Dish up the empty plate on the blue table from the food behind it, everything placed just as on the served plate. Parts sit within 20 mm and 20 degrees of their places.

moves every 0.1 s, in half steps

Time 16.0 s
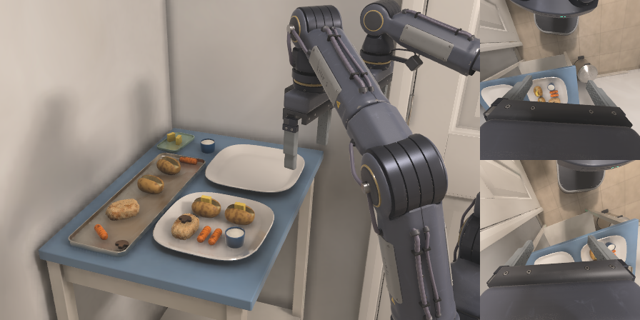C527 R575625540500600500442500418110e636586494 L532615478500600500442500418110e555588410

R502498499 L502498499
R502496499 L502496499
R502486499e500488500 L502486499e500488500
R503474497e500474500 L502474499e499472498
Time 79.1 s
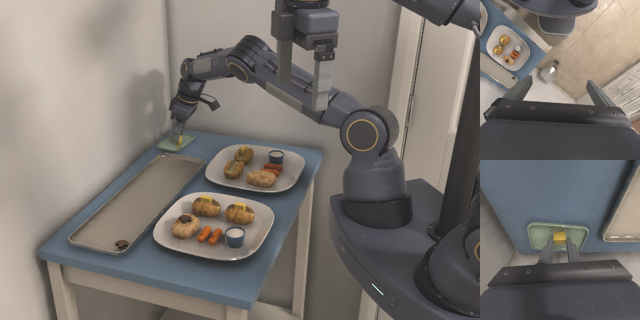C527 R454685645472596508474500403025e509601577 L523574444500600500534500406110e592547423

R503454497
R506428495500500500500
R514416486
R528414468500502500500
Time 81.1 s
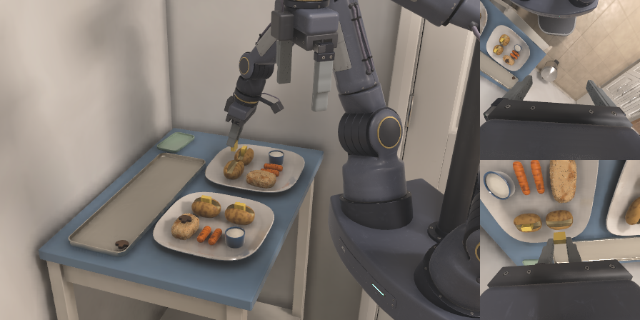C527 R498665593474596510465500406025e549550549 L523574444500600500534500406110e592547423

hold
hold
R502520499498500501500
R503544497
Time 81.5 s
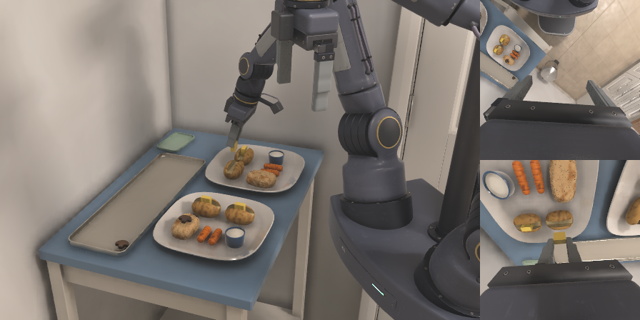C527 R497666593474596510465500406025e547550550 L524574444500600500534500406110e592547423

R504554499
R502548499
R502536499
R504524499500502500515
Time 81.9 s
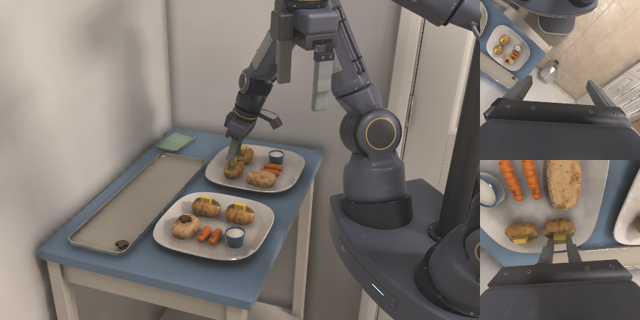C527 R498677593474596509465500406025e540555554 L523574444500600500534500406110e592547423

R504512499
hold
hold
R502498499
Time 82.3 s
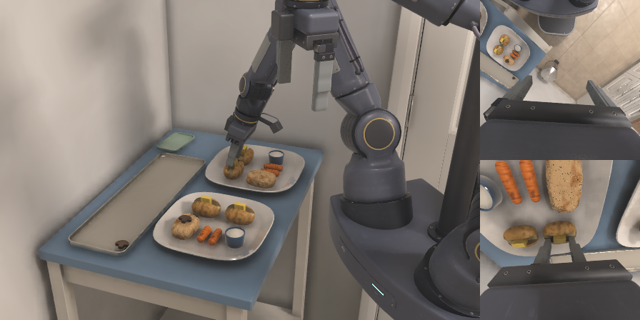C527 R498678593474596510464500407040e539555555 L523574444500600500534500406110e592547423

hold
hold
hold
hold
R502476499
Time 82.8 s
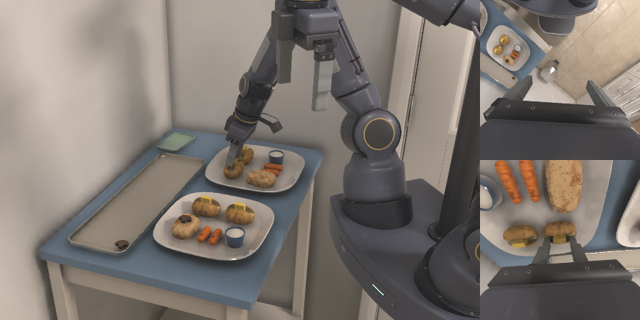C527 R498678593474596509464500407040e539555555 L523574444500600500534500406110e592547423

R498456494500498500500
R480450470500496497500e515482453
R462458443498496494500e494488434
R444472422499496493500e475498427
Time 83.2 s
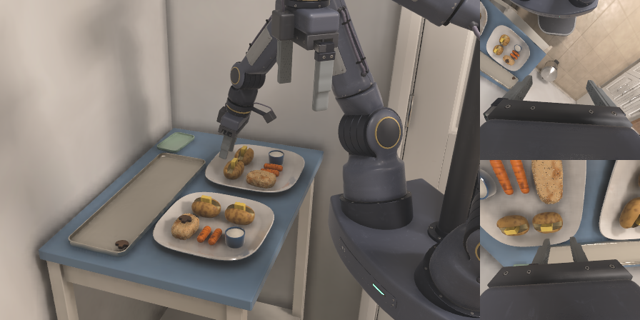C527 R493670587476597508466500406040e541552546 L524574445500600500534500406110e592547423

R439486416499496493500e466506429
R437494414498494491500e462514430
R437498414496494493500e463520432
R437498414498494494500
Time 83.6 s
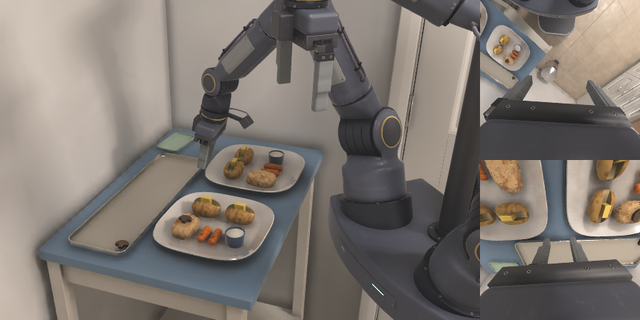C527 R480668569482598506469500405040e534555531 L523574444500600500534500406110e592547423

R438498411498494494500
R439498413496494493500
R438500411496494493500
R436500413498494491500
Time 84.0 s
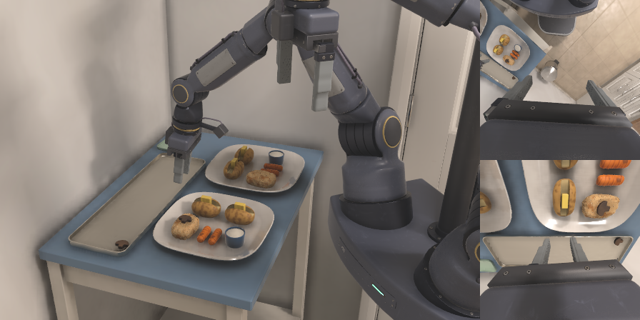C527 R465668549487599504474500403040e527560519 L523574444500600500534500406110e592547423

R436500413498494491500
R436500413496494493500e464544449
R436498413498496494500e465546453
R437500414498496494500e465548462
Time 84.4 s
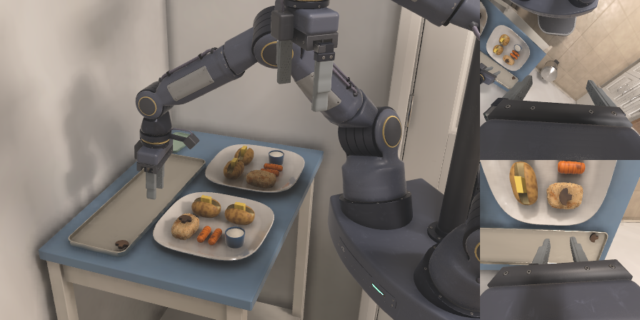C527 R451668530493600502477501403040e520569508 L524574444500600500534500406110e592547423

R436502413498494494500e461554470
R440508420496494493500e461558476
R446512428498496494500
R458514441498496494500
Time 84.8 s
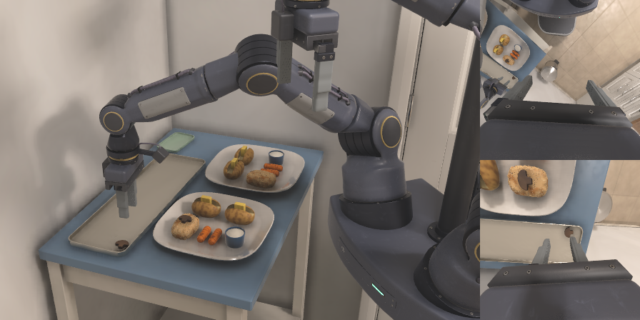C527 R438670514499600501481500402040e512581502 L523574444500600500534500406110e592547423

R471512459
R486508480
R496504495
hold
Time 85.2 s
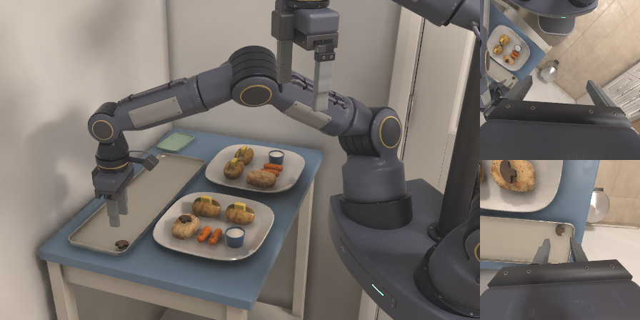C527 R435672510500600500482500402040e509586501 L524574444500600500534500406110e592547423

hold
hold
R502518499
R502538499
R503554500
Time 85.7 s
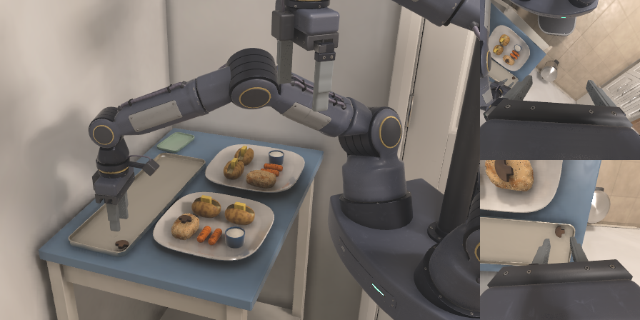C527 R435675510499600500482500402040e508588501 L524574444500600500534500406110e592547423

R501556502500500500497
R501552502500500500496
R502540499
R503528500
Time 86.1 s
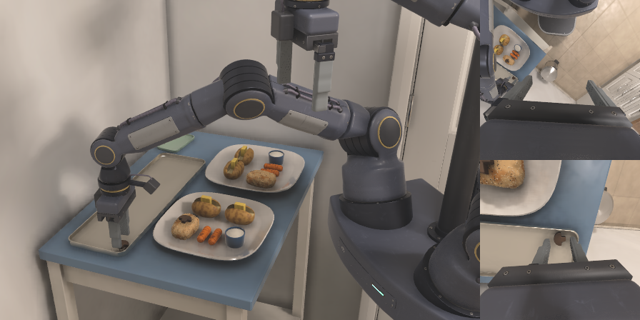C527 R435686510500600500482500402040e505593501 L523574444500600500534500406110e592547423

R503520500
R501510502500500500497
hold
R503498500500500500497
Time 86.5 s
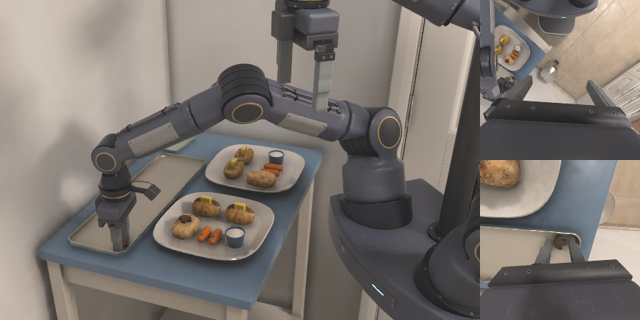C527 R435690510500600500482500402033e504594501 L524574444500600500534500406110e592547423

hold
R502498499500500500497
hold
R503498500500500500497
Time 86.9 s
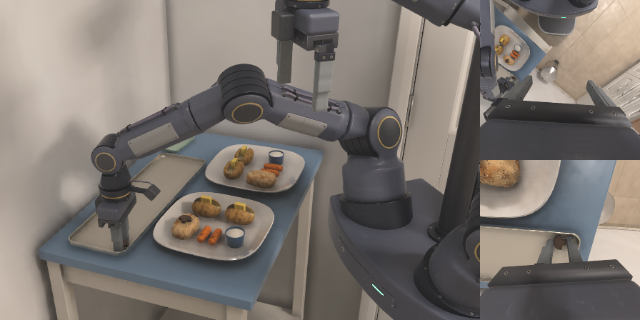C527 R435690510500600500482500402027e504595501 L524574444500600500534500406110e592547423

R503498500
hold
R501494502
R501476502
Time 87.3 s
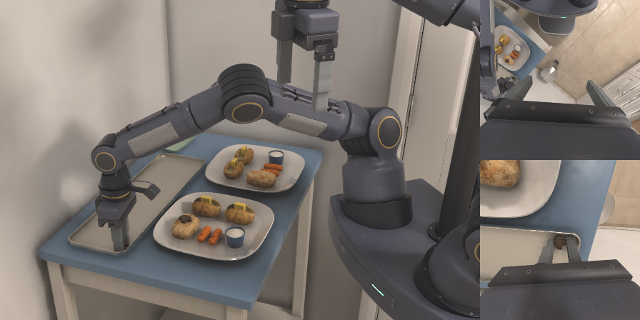C527 R435689510500600500482500402025e504594501 L523574444500600500534500406110e592547423

R504452502e510480497
R510428505500492500500e520464499
R520416514500484500500
R536424530500474500500
